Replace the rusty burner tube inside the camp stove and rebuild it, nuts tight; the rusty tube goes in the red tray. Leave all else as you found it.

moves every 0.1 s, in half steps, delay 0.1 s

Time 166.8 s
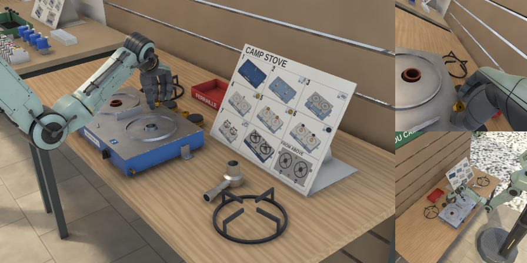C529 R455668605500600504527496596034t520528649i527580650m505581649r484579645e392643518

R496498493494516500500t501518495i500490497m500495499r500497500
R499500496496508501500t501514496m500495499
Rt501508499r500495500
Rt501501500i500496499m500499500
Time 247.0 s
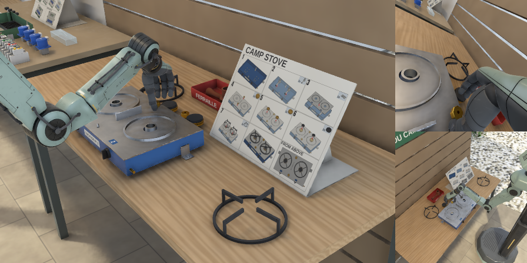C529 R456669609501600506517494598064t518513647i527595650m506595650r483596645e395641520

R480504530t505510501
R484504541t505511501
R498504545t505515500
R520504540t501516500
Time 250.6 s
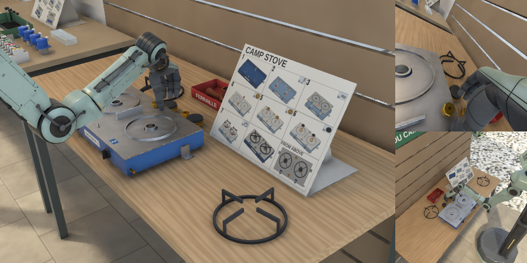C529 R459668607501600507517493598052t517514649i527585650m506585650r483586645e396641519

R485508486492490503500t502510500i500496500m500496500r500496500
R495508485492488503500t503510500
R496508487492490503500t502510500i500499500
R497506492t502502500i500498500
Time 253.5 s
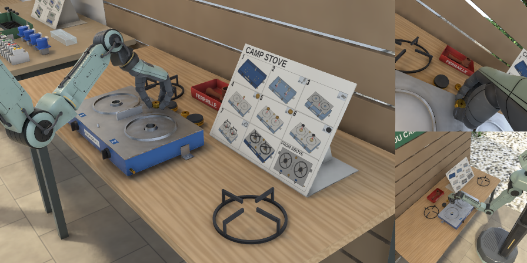C529 R455669604500600501595500530017t519537647i528573650m505574650r483567646e384644523

R498500494498554501500
R498500494498556501500
R498500494498556501500
R497498492498552501500t506525491i498481492m501489495
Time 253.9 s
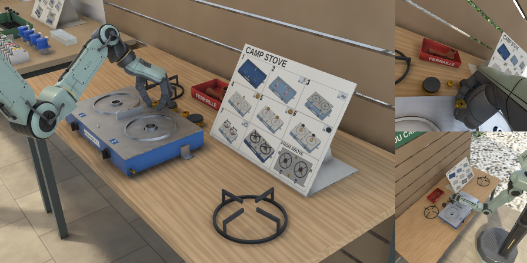C529 R455669604501600501599499489016t517538647i528572650m504574650r483567646e385640531

R497498492496532501500
R497498492496512501500
hold
hold
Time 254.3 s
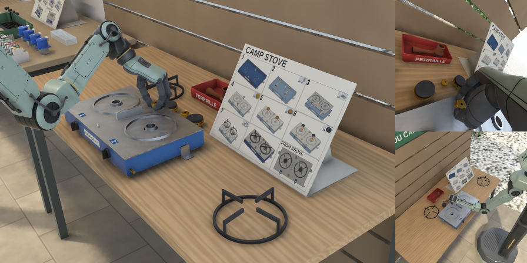C529 R455669604501600500597499475016t517538647i528572650m504574649r483567646e386638535

R499498496500500500500
hold
Rt508525491i499481493
hold
R500498500500500500500
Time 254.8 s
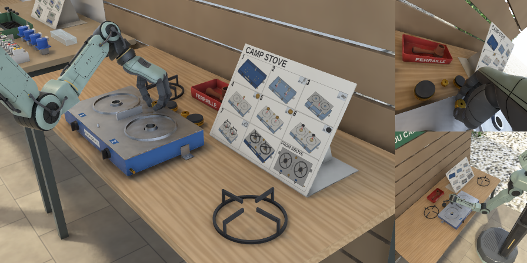C529 R455669604501600501597499476016t519537647i528572650m504573649r483567646e386638534

hold
hold
hold
R499500498t505518494i498486495m501493497
R497498497499502503500t501505499i499496499m500498499
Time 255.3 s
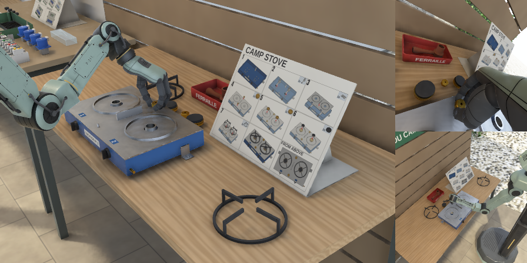C529 R455669604501600501597499476017t519537647i528572650m504573649r483567646e386638534

R496498495t500499500i500501500m500501500
R496500495r500501500
Rt500499500r500502500
Rt500499500i500500499m500500499r500502500
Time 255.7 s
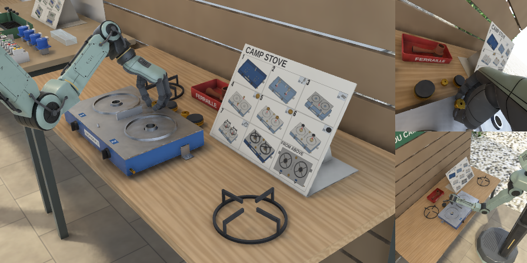C529 R455669604500600500597500475021t519536647i529575650m504575650r483568646e386638535

Rt500497500i500502500m500503500r500504500
R499500496t500496500i499505499m500506500r500507500
Rt501497501i498506500r500509500
Rm501503500r500509500
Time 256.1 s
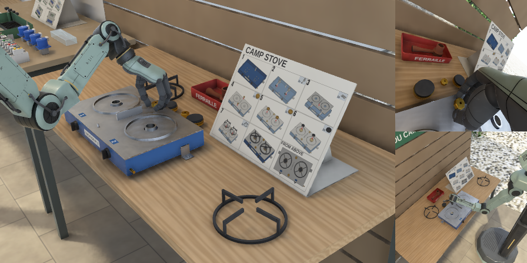C529 R455669603500600500597500475030t519532648i528580650m504580649r483576645e386638534

R500500500500494500500i499501500
R500500500500462500500i500499500
R500500500500432500500
R499500498500422500500
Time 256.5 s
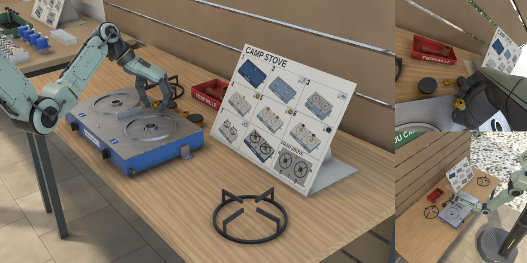C529 R455669604500600500600500502031t519531648i527581650m505581649r483581646e384641528

R500500500500424500500
R500500500502426499500
R500500500503428501500
R500500500503430501500
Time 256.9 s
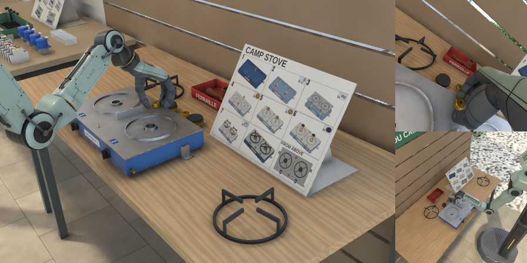C529 R455669603500600499583500556031t519531648i527581650m505581649r483581646e385645519

R500500500502430499500
R500500500502430499500
R500500500501430502500
R502500499501428502500
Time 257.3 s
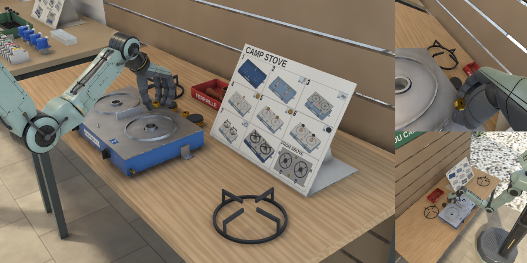C529 R454669603501600500542500591031t519531648i527581650m505581649r483581646e390644517

R503500501501430502500
R500500500501454502500
R500500500501482502500
hold
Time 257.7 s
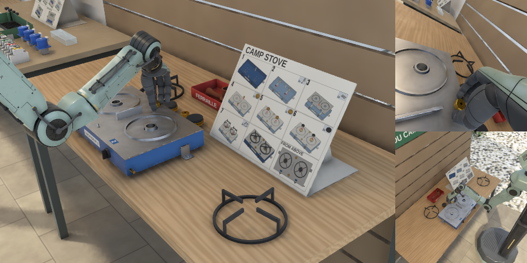C529 R455669603500600500508500600031t519531648i527581650m505581649r483581646e396641519

Ri500499500r500499500
Rt500504500i500496500m500496500r500495500
Ri500495500
Rt500504500i500495500m500496500r500495500
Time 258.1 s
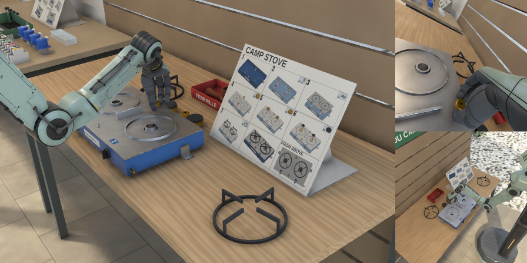C529 R455669603500600500508500600025t520534648i527578650m505578650r483577646e397641519

Rt500503500i500495500m500496500r500495500
Rt500499500i500499500m500496500r500495500
Rm500495500r500494500
Rt501509498i500494498m500499499r500497500
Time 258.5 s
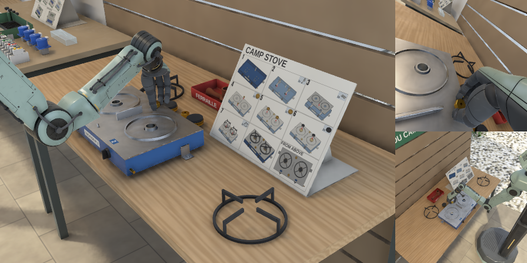C529 R455669604500600500508500600022t520534649i527576650m505575650r483571646e397641519

Rt502520494i500487496m500496497
Rt502523493i500486496m500495497
Ri499487496m500494498
Rt501522493i499486495m501493498
Rt502523492i499485495
Rt502525491i499484494m501492497
Rt502527491i499483494m500491497r500499500
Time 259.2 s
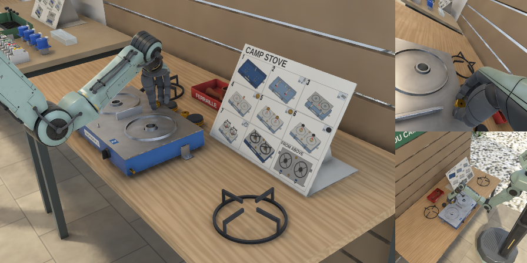C529 R455669603500600500508500600018t520538648i527574650m505575649r483570646e397641519

R500500500500502500500t502529489i499481493
R500500500500524500500m500490496
R500500500500554500500t503530489
R502500499499568498500
R502500499499570498500
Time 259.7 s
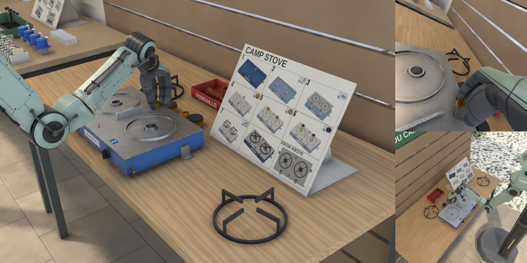C529 R454669604499600500535500594017t518538648i527573650m504575650r483569646e390644517

R502500499500568500500
R502500499500568500500
R501500497499570498500
R501500497497572499500
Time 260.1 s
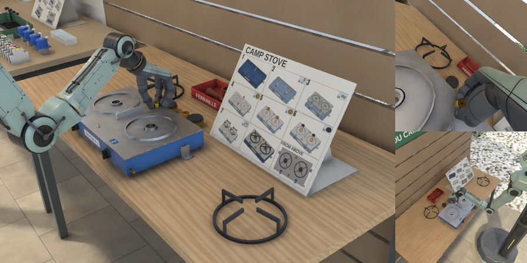C529 R454669604500600501578500563016t516539648i528573650m504575650r483569646e384645519

R503500497498552501500t509528489
R503500495500524500500
Rt512529489m501488495
hold
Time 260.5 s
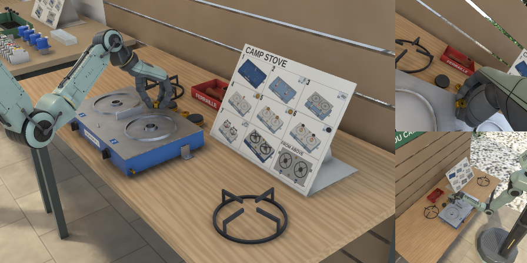C529 R454669604500600501593499536015t514540647i528572650m504576650r483569646e383644522

hold
R503498495498508501500t513529489i498482493
R502498493498522501500
R502500493498530501500
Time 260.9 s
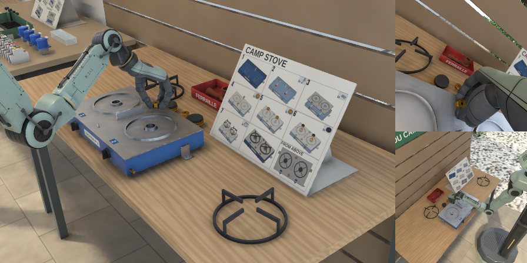C529 R454669604500600501595499532015t515539648i529572650m504575650r483569646e383644523

R502500493498532501500
R502498493498526501500t514529488
hold
hold
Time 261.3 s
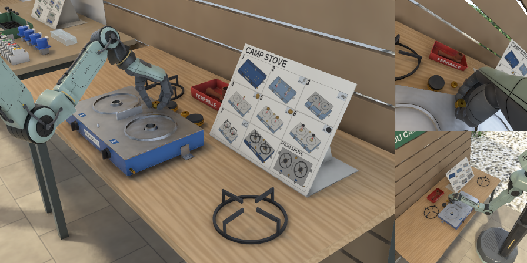C529 R454669605501600501599499514015t515540647i529572650m504575650r483569646e384642526

hold
R501500496t514534485i497478491m502487494
R500500500499504503500t514535485
R500498500499516503500t515535484m501486494
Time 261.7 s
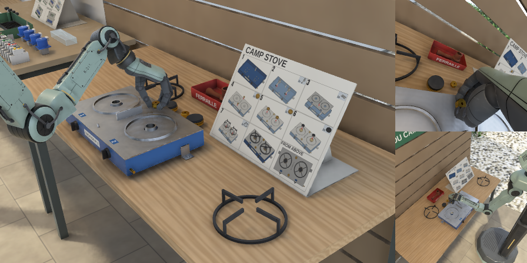C529 R454669605500600500599500513016t516540648i528572650m505576650r483569646e384642527

R501500497500528500500
R501500497500532500500
R501498496498532501500
R501500496499520503500
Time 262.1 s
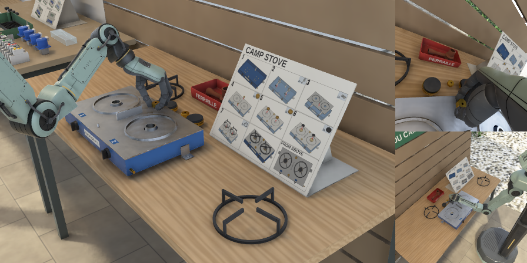C529 R455669605501600501600499492016t516540647i528572650m504576650r483569646e385640531

R499500496499508503500
Rt516536484
hold
Rt513527490i499483494m502488496
R498498494t505510498i499494499m501496499
Rt500499500i499500500m499500500
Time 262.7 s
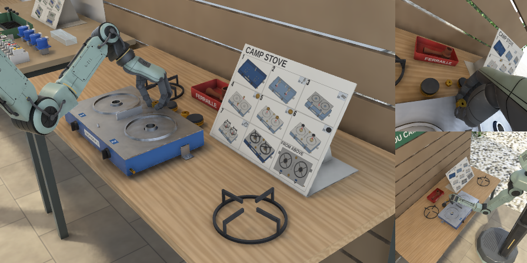C529 R455669605501600500599499490016t516540648i528572650m505577650r483569646e385640532

R499498496i499501500m499500500r500501500
Rt501500499i499501499m500500499r500502500
Rt501500499m501501499r500502500
R501496496t500499500i500501499r500502500
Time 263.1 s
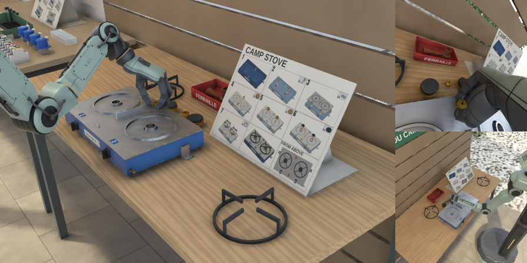C529 R454669605501600501599500489021t516537647i528575650m504578650r483570646e385639532

R501480496t501494500i499504499m500505499r500506500
R499464498498498501500t502490501i499509500m500508500r500512500
R505460503500488500500t503489501i499513500m501509500r501512500
R510466505500478500500t502493501i500508501r500511500
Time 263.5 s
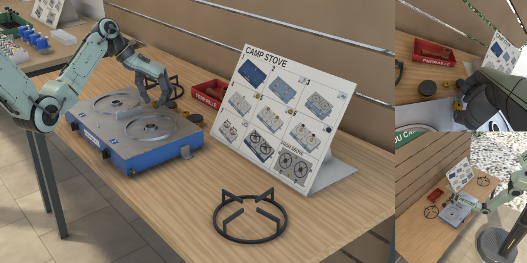C529 R455663605501600500600499490035t517530648i527582650m504585650r483580646e386639533

R515482506499470503500i500502500m501501500
R520494508500466500500i500499500r500503500
R520500508500464500500t501500500
R517500507500464500500
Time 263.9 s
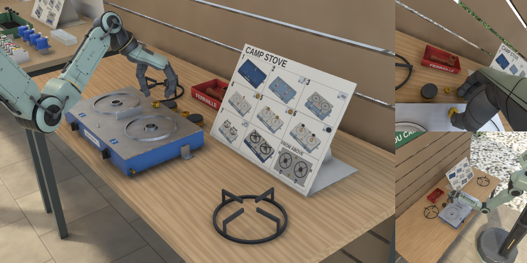C529 R458660606500600500599500514044t519525649i527587650m505588650r484588646e388639531

R519500506502464499500
R519500506502466499500
R519500506500466500500
R517502507500464500500
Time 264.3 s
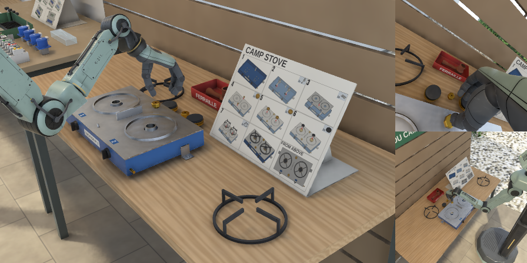C529 R463660608500600500591500540044t519525649i527587650m505588650r484588646e391639529

R517502507503464501500
R519500506503466501500
R519500506502466499500
R520502508500466500500
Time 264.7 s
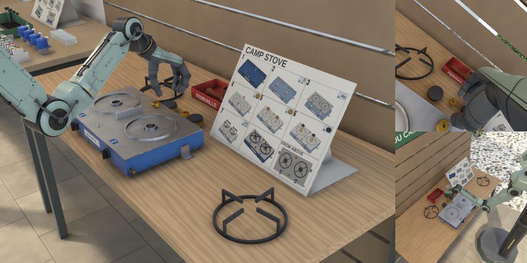C529 R467660610500600500577500564044t519525649i527587650m505588650r484588646e396638527

R520510508500466500500
R519516506502464499500
R517522507502464499500
R519526506500466500500
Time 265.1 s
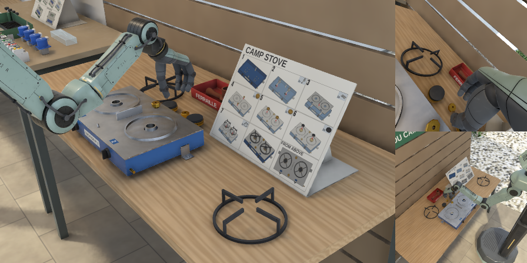C529 R471663611500600500556500583044t519525649i527587650m505588650r484588646e401636527

R519530506501466502500
R520532508503466501500
R517532507502468499500
R515526506500470500500
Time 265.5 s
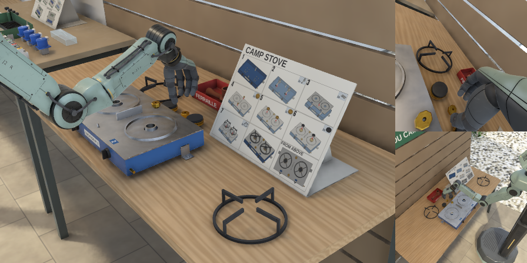C529 R475670613500600500532500595044t520525649i527587650m505588650r484588646e408632528

R512520504500478500500
R508512504502486499500
R503506501
R500500500500498500500
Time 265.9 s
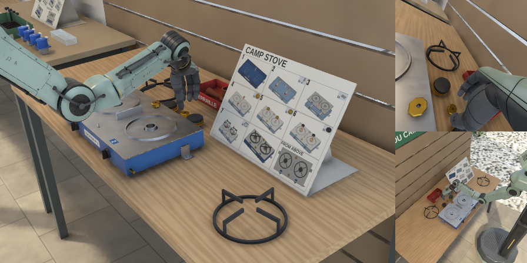C529 R477674614500600500517500599044t520525649i527587650m505588650r484588646e411629529

R499500498
hold
hold
hold
R500514500
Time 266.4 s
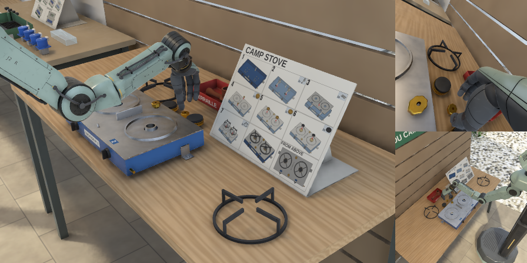C529 R477674614500600500517500599044t520525649i527587650m505588650r484588646e411629529

R499528498t500502500i500499500m500498500r500498500
R497534499t500505500i500495500m500495500r500494500
R500534500t500508500i500492500m500492500r500491500
R500532500t500510500i500490500m500490500r500490500
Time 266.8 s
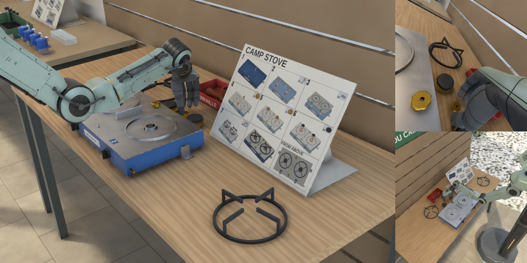C529 R477681614500600500517500599034t520529649i527582650m505583650r484582646e411630529

R500526500t500511500i500490500m500490500r500490500
R500514500t500510500i500489500m500490500r500494500
Rt500499500i500499500m499500500r500496500
Rt500506497i500497498m500499498
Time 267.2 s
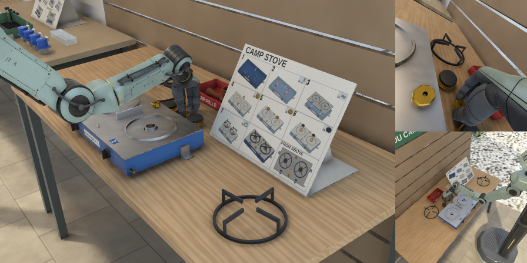C529 R477684614500600500517500599020t520535650i527574651m505575651r484572646e411630529

R499504498t501514495i500494497m500498498
Rt502518494i500491497m501495498
hold
R500498500t501516495i499490497m500494498r500499500
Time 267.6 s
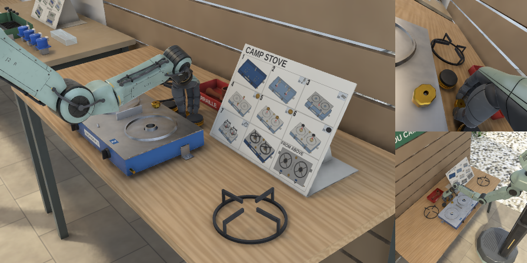C529 R477684614500600500517500599018t520538648i528575650m505576650r484571646e410630529

R498482501
R497460499
R494444496
R486436490500498500500
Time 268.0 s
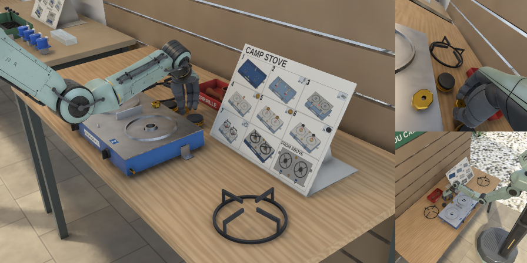C529 R476677613500600500517500599018t520538648i527575650m505575650r484570646e410631528

R468430481500496500500
R453430471498494501500
R438442459498492501500
R425458451499490503500
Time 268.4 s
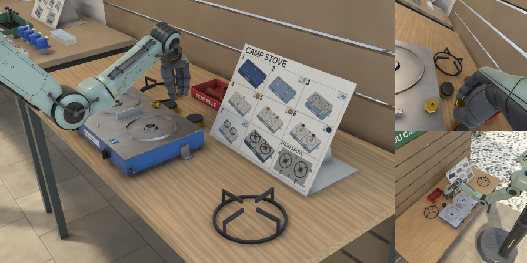C529 R467662607501600500513499599018t520538648i527575650m505575650r484570646e405635525

R417478447499490503500
R415490446499490503500
R413496447499488503500
R415498446499488503500
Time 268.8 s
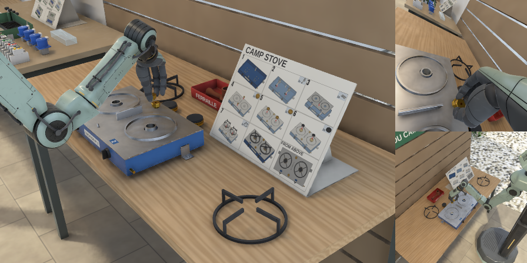C529 R448658595501600501505499600018t520538648i527575650m505575650r484570646e394643516

R414498444499488503500
R414498444499488503500
R412498445497490503500
R415500446497490503500
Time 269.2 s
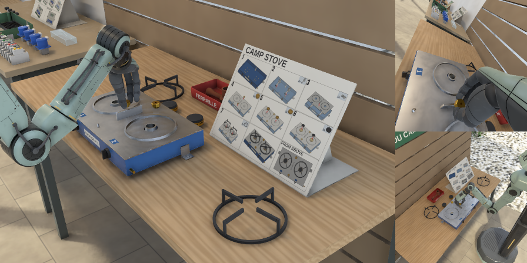C529 R429658583501600501497499600018t520538648i527575650m505575650r484570646e381649505

R423506452498490501500
R436514460498490501500
R460524475499494503500
R484528490
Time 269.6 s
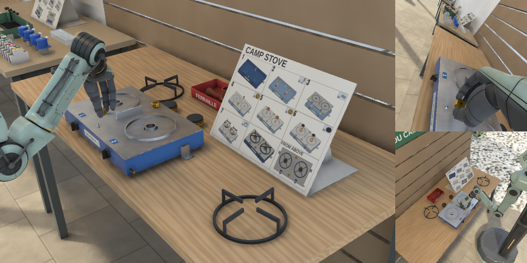C529 R415661574501600500491500600018t520538648i527575650m505575650r484570646e370651496

R497518497t501515496m501493497
hold
hold
hold
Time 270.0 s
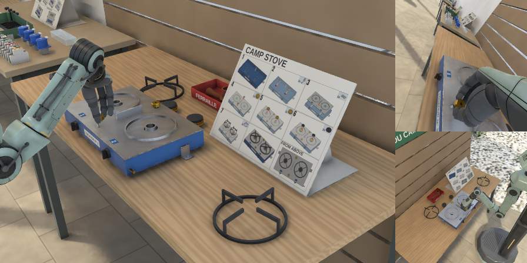C529 R415663574500600500491500600018t519538648i527574650m505575649r484570646e369652495

R494502500
R487504500
R489504497
R493504498
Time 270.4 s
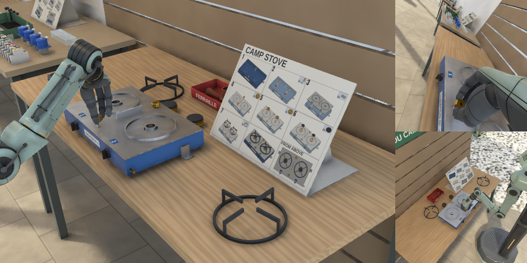C529 R413664573500600500491500600018t519538648i527574650m505575649r484570646e367652494

R496508499
R498512501
R500514500
R500516500
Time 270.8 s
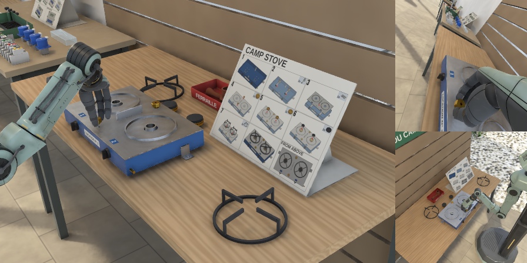C529 R412666573500600500491500600018t519538648i527574650m505575649r484570646e366652493

hold
hold
hold
R498500501502500499500t501508498i500495499m500497499
R499500503t500501500i500500501m500499500
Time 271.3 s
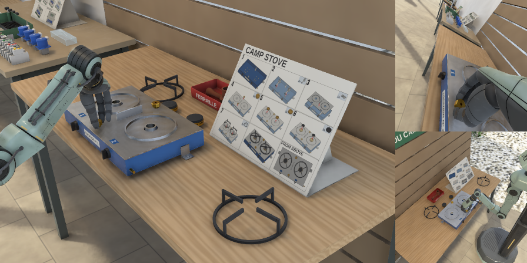C529 R412667573500600500491500600018t519538648i527574650m505575649r484570646e365652492

R500500506504500501500t500499500i500501500m500501500r500501500
R501500508507500502500m500501500
R503500509509500501500t500501499i500502499m500502500r500502500
R500502513508500499500t500502499i500502500m500502500r500502500
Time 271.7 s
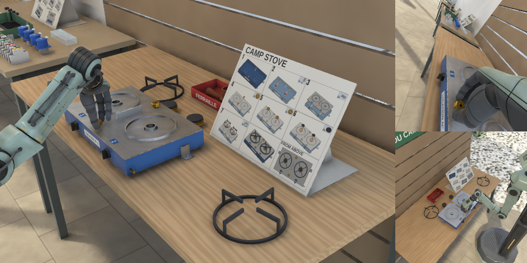C529 R412667575499600504491496600024t519532649i527575650m505576650r484571646e365652491

R487504523t500500499i500506500m500505500r500505500
R475506533t500498499i500509500m500508500r500511500
R478504543t502498499i500511500m500511500r500516500
R491502549t501499499i500511500m500511500r500516500
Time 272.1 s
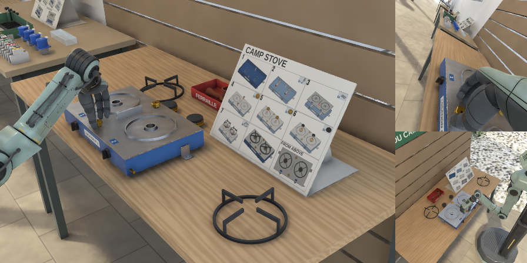C529 R409668579500600506491494599045t520519649i527583649m505583650r484580646e364652492

R510500549t498498499i500511500m500511500r500513500
R528498541t496498499
R541498516t493498499
R546500491t490497499
